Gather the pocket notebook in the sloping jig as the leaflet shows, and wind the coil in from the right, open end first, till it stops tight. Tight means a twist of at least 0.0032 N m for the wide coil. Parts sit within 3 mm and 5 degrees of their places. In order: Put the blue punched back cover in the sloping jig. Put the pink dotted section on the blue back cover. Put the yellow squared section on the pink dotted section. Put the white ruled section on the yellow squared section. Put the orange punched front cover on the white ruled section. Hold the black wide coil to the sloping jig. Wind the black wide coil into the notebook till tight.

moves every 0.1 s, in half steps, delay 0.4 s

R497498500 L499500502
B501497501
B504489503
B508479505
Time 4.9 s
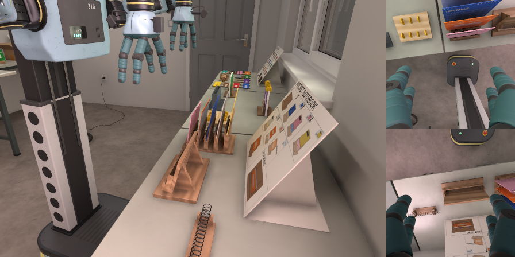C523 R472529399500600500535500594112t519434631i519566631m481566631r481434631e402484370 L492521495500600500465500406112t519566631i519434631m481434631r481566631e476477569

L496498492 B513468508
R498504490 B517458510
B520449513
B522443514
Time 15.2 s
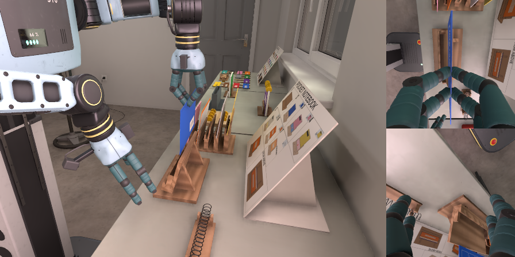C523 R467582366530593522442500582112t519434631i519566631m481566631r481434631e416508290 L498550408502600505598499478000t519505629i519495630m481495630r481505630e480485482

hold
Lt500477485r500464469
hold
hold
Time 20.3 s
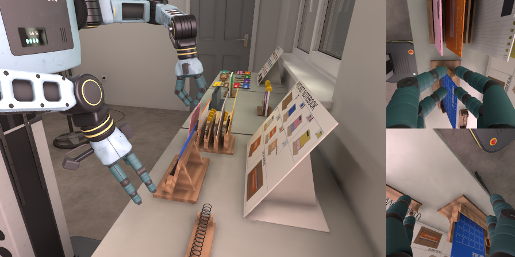C523 R467582366530593522442500581112t519434631i519566631m481566631r481434631e416508290 L502559445513599497597486479010t519513631i519487631m481487631r481513631e464490513

L505510553
hold
hold
hold
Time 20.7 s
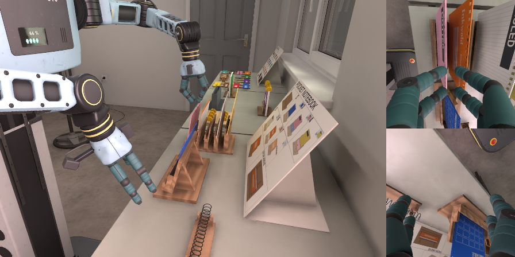C523 R467582366530593522442500581112t519434631i519566631m481566631r481434631e416508290 L504563467514599496597486479010t519513631i519487631m481487631r481513631e448493526

hold
hold
hold
L497500497
hold
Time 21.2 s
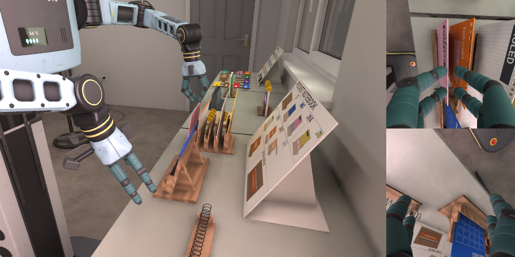C523 R467582366530593522442500581112t519434631i519566631m481566631r481434631e416508290 L505564471514599497597486479010t519513631i519487631m481487631r481513631e446494527

hold
L498498499
L498498499
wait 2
L497518500
L497536500
L497546500
L497544500
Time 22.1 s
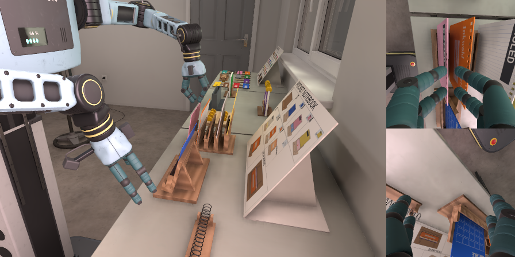C523 R467582366530593522442500581112t519434631i519566631m481566631r481434631e416508290 L505564470514599497597486479010t519513631i519487631m481487631r481513631e446494527

L497536500
L497528500
L497516500
hold
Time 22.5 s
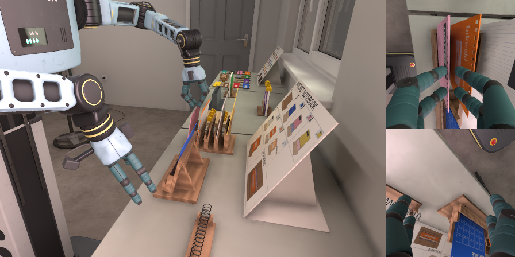C523 R467582366530593522442500581112t519434631i519566631m481566631r481434631e416508290 L505570470513599497597486479010t519513631i519487631m481487631r481513631e447494526

hold
hold
Lt500495500i500505500m500505500r500495500
hold
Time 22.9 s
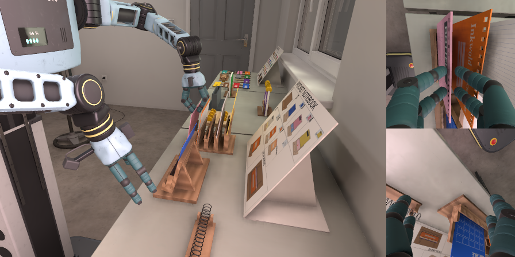C523 R467582366530593522442500581112t519434631i519566631m481566631r481434631e416508290 L505574470514599497597486479010t519513631i519487631m481487631r481513631e448495526

Lt500495500i500505500r500495500
Lt500495500i500506500m500505500r500495500
L498496499500500503500t500499500i500503500m500505500r500495500
L501474498502500510500t500490495i500516492m500516492r500484492e515488494
L502448494503500518500t500479487i500530479m500530480r500470480e526484487
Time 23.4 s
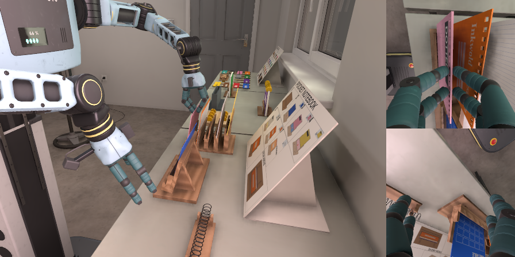C523 R467582366530593522442500581112t519434631i519566631m481566631r481434631e416508290 L505574470514599497597486479003t519509631i519490631m481490631r481510631e448495526

L501416480505500519500t500472480i500539466m500539467r500461466e525474482
L495400462505500517500t500473482i500537470m500536470r500462468
L485398433504500511500t500474482i500535471m500535471
L476410406504500508500i500535472m500534472
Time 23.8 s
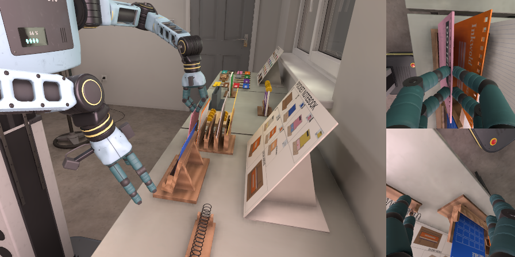C523 R467582366530593522442500581112t519434631i519566631m481566631r481434631e416508290 L505573470511599498597489479000t519507631i519493631m481493631r481507631e449495525

L471436381
L469460367504502501500
L469478358e581474414
L470488354503500497500
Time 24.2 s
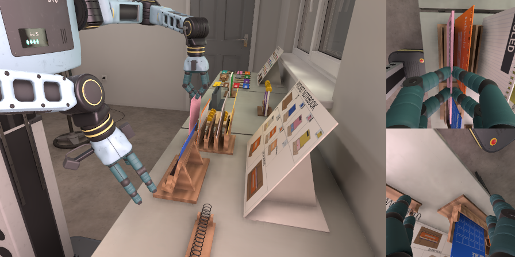C523 R467582366530593522442500582112t519434631i519566631m481566631r481434631e416508290 L503556462502600500598499479000t519506630i519495629m481495630r481506631e455490521

L470490354503500497500
L470494354503500497500
L476502359504500498500
L482512367506500499500
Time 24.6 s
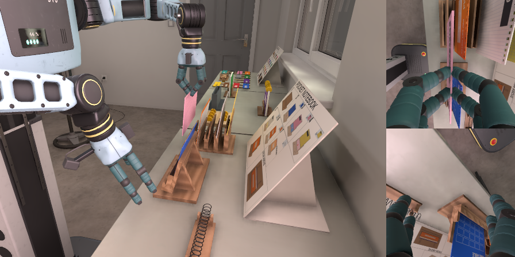C523 R467582366530593522442500582112t519434631i519566631m481566631r481434631e416508290 L499551443501600503598500478000t519506630i519495629m481495630r481506631e465487512

L493520388504500501500
L501524413504500501500e524506401
L503520448
hold
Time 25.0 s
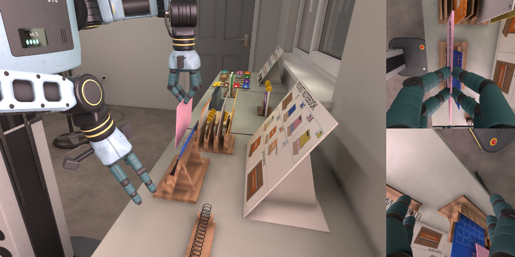C523 R467582366530593522442500582112t519434631i519566631m481566631r481434631e416508290 L495551419502600506598499478000t519506630i519495629m481495630r481506631e477484493

hold
hold
hold
hold
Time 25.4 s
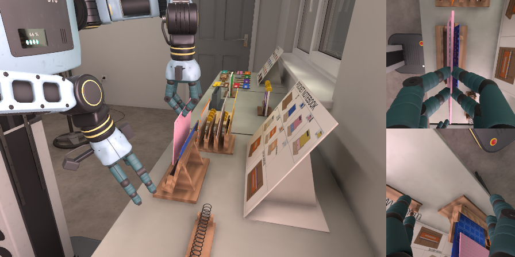C523 R467582366530593522442500581112t519434631i519566631m481566631r481434631e416508290 L495554406501600509598501478000t519506630i519495629m481495630r481506631e482485476

hold
hold
L500500503
Lt500475483i500534473r500463467
hold
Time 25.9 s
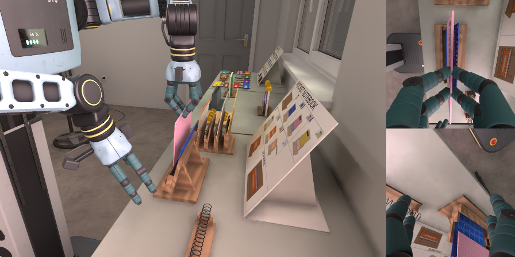C523 R467582366530593522442500581112t519434631i519566631m481566631r481434631e416508290 L496554405502600508598500478000t519506630i519495629m481495630r481506631e482485475

hold
L493518505497500497500
L489536507497500495500
L486548507497500495500
L489546504
L493532496
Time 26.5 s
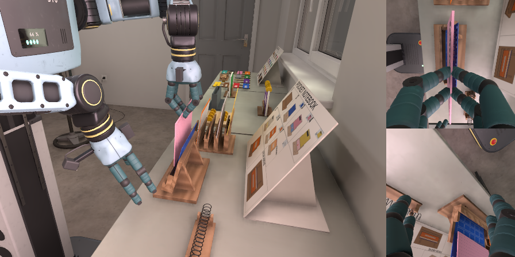C523 R467582366530593522442500581112t519434631i519566631m481566631r481434631e416508290 L496555405502600508598500478000t519506630i519495629m481495630r481506630e482485475

L495520491497500500500
L495514496494500501500
L498514506489500501500
L497516516486500501500
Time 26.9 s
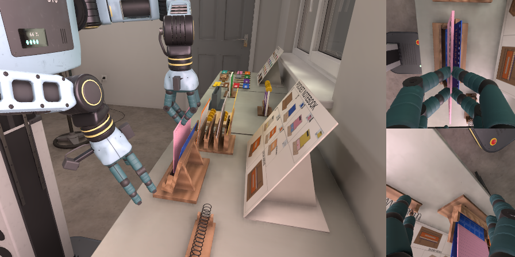C523 R467582366530593522442500581112t519434631i519566631m481566631r481434631e416508290 L494562406504600506598497478000t519506630i519495629m481495630r481506630e482489476

L498520519485500503500
L495528516
L494532513
L494530511
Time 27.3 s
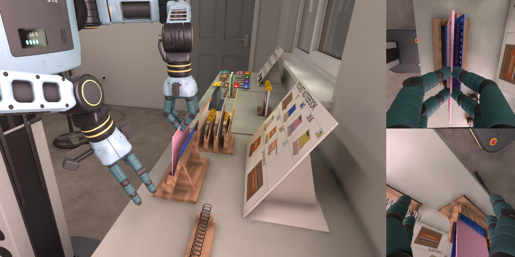C523 R467582366530593522442500581112t519434631i519566631m481566631r481434631e416508290 L494564405504600504598497478000t519506630i519495629m481495630r481505630e482490477

L495524506
hold
hold
L497502503
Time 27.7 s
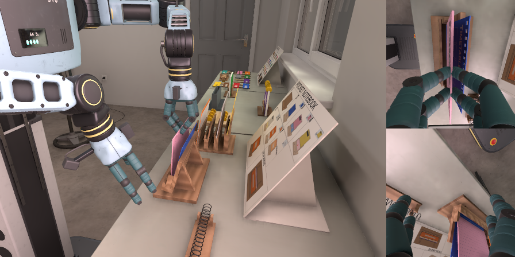C523 R467582366530593522442500581112t519434631i519566631m481566631r481434631e416508290 L494569408502600498598497479000t519506630i519495630m481495630r481506630e481493482

hold
hold
L500498503t500486493i500519489m500520488r500478486
L500494503t501500500i500499500m500501500r500501500
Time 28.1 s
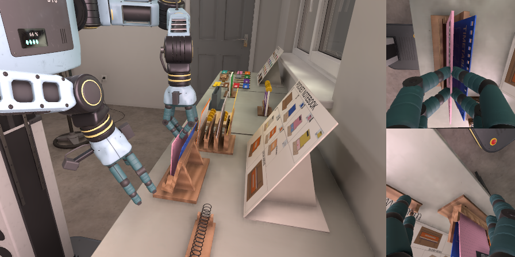C523 R467582366530593522442500581112t519434631i519566631m481566631r481434631e416508290 L493571408502600498598497479000t519506630i519495630m481495630r481506630e481494482

L503488503t500502500i500498500m500498500r500502500
L504482501t500504500i500496500m500496500r500504500
L508476499t500503499
L513470497m500497500
L514454501t500501500r500502500
L518438510t500502501i500498501m500497501r500502500
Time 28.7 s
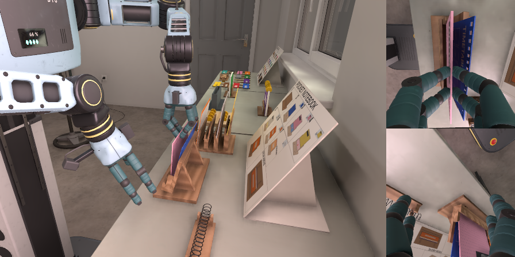C523 R467582366530593522442500581112t519434631i519566631m481566631r481434631e416508290 L493571408502600498598497479000t519508631i519493630m481493630r481508631e481494482

L532430534501500496500i500497501r500503500
L547430559499500492500t500502501i500497501m500497501
L564434583499500489500
L572440595500500487500i500498500e470474568
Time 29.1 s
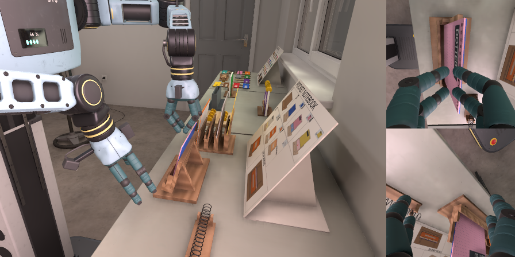C523 R467582366530593522442500581112t519434631i519566631m481566631r481434631e416508290 L495566408502600497598497478004t519511630i519490630m481490630r481511631e481492482

L579450603500500487500e466482570
L582460605500500487500i500499500e465488565
L582470608e469494554
L584480610
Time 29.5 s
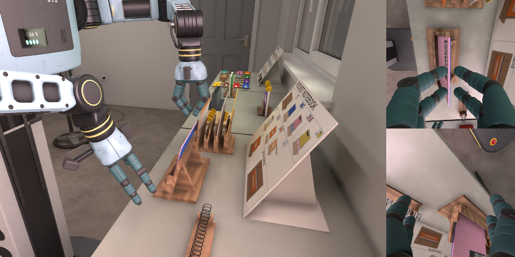C523 R467582366530593522442500581112t519434631i519566631m481566631r481434631e416508290 L502555415506600497597494478008t519513631i519488631m481487631r481513631e478487490

L585490611
L585498611
L583504607503500497500
L577506602
